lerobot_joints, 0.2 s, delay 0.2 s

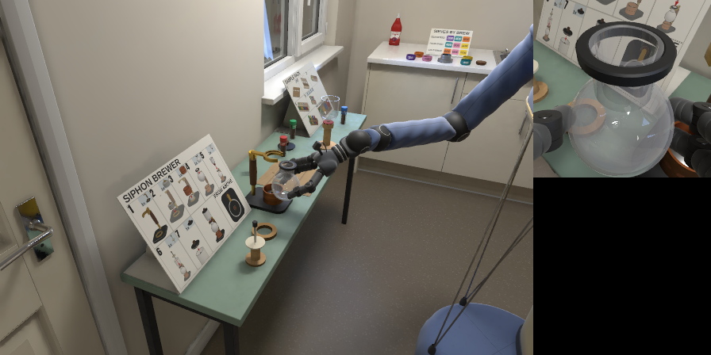R joints 26 15 -56 99 -4 -44 124, 799 224 129, 69 54 -49, 62 -79 1, 82, tips 0 -54 176, 15 50 178, -15 51 178. Torso joints 819. Base. Camera 424 1225 775, 36 -79 -50, -91 -41 0
{"j1.pos": 25.8, "j2.pos": 14.6, "j3.pos": -56.0, "j4.pos": 98.9, "j5.pos": -4.2, "j6.pos": -44.3, "j7.pos": 124.1, "grip.pos": 54, "thumb_x.pos": 0.0, "thumb_y.pos": -54.3, "thumb_z.pos": 176.5, "index_x.pos": 15.2, "index_y.pos": 49.9, "index_z.pos": 177.9, "middle_x.pos": -15.2, "middle_y.pos": 50.8, "middle_z.pos": 177.8, "t1.pos": 819.0, "forward.pos": 0.0, "left.pos": 0.0, "turn_left.pos": 0.0}

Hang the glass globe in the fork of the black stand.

{"j1.pos": 24.8, "j2.pos": 18.3, "j3.pos": -52.2, "j4.pos": 102.3, "j5.pos": -9.2, "j6.pos": -47.1, "j7.pos": 128.5, "grip.pos": 44, "thumb_x.pos": 0.0, "thumb_y.pos": -26.8, "thumb_z.pos": 172.5, "index_x.pos": 15.2, "index_y.pos": 28.2, "index_z.pos": 175.0, "middle_x.pos": -15.2, "middle_y.pos": 31.0, "middle_z.pos": 175.7, "t1.pos": 819.7, "forward.pos": -0.1, "left.pos": 0.0, "turn_left.pos": 0.0}
